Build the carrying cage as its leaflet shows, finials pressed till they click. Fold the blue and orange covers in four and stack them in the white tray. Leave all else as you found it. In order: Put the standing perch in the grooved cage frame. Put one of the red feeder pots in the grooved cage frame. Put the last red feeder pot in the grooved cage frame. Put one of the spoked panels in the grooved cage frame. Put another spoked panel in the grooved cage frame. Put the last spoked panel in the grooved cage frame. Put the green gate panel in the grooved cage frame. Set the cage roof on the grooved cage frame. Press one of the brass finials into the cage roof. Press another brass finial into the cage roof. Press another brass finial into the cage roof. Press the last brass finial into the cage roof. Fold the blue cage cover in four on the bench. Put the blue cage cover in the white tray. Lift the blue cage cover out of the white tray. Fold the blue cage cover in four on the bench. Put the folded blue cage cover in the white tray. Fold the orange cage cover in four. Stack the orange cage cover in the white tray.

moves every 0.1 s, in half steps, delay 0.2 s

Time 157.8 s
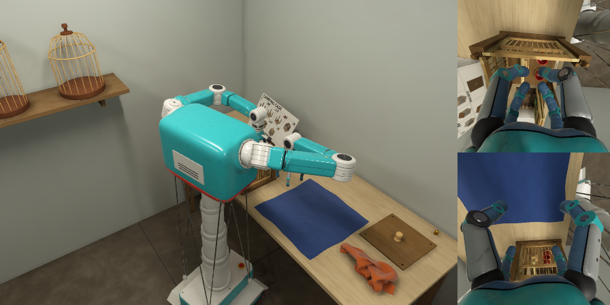C536 R570781578500600500404500529100t500443623i556500623m500556623r444500623e608717518 L532774634499600500494500400024t500519623i519500624m500482623r482500623e478716683

L457498549500466500500
L459498550500466502500
L459498550502466502500
L459498550502466500500
L457498549500466500500
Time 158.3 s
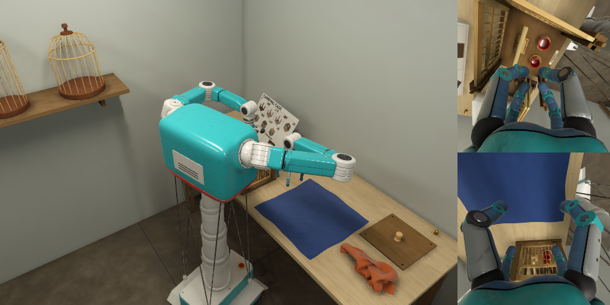C536 R570781578500600500404500529100t500443623i556500623m500556623r444500623e608717518 L520774649499600500528500404024t500519623i519500624m500482623r482500623e464716693

L457498549500466500500
L457498549500466500500
L459498550502466500500
L459498548502468500500
L459496550500468500500
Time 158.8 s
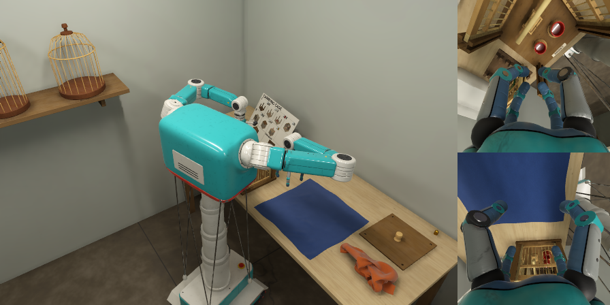C536 R570781578500600500404500529100t500443623i556500623m500556623r444500623e608717518 L510774661499600500554500416024t500519623i519500624m500482623r482500623e448715699

L459496550500466500500
L457498549500466500500
L457498547500466500500
L457498547500466500500
L459496550502468500500
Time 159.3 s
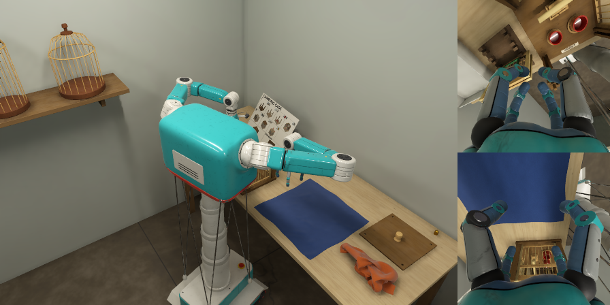C536 R570781578500600500404500529100t500443623i556500623m500556623r444500623e608717518 L498774676500600499580500439024t500519623i519500624m500482623r482500623e431713702

L459496550502468500500
L459498550500466500500
L457500549500466500500
L459508550502468500500
L459520548502470500500
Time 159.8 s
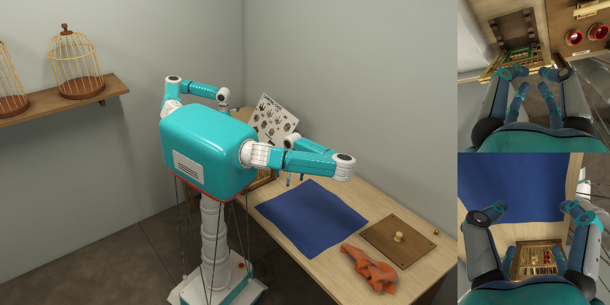C536 R570781578500600500404500529100t500443623i556500623m500556623r444500623e608717518 L488774688500600500593500464024t500519623i519500624m500482623r482500623e416711701

L468540536500480500500
L481554523500490500500
L489550511
L494534506
L496516502
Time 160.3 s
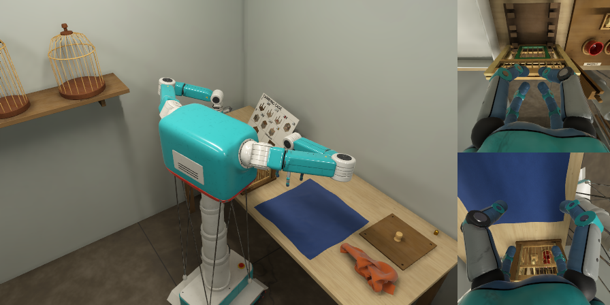C536 R570781578500600500404500529100t500443623i556500623m500556623r444500623e608717518 L481785697499600500598501479024t500519623i519500624m500482623r482500623e410714700

hold
L498498498
hold
L500498498
L500502498
L500506498500500498500
hold
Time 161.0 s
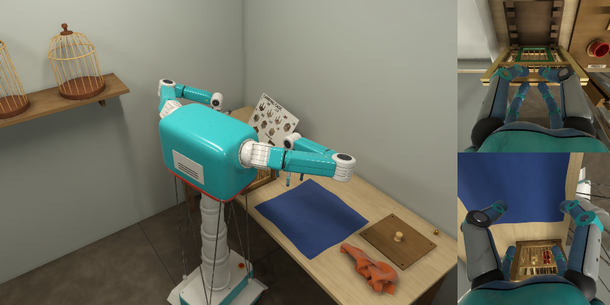C536 R570781578500600500404500529100t500443623i556500623m500556623r444500623e608717518 L480787697500600500598500479024t500519623i519500624m500482623r482500623e410716700

hold
hold
L500498500
L500500500
hold
L500502498
